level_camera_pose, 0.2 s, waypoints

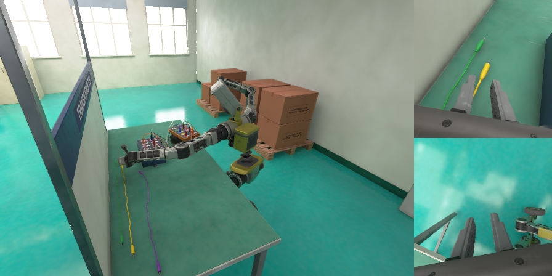R 152 596 1965, 9 98 18, 88 0 -47, 24. L -543 787 1158, -56 59 58, 78 14 61, 24. Base. Camera 858, 1 46 89, 100 -2 0
R538649741509598518588500453024 L364697540444559558578514561024 B500500500

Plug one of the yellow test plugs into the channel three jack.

L364701540442558558572503569024
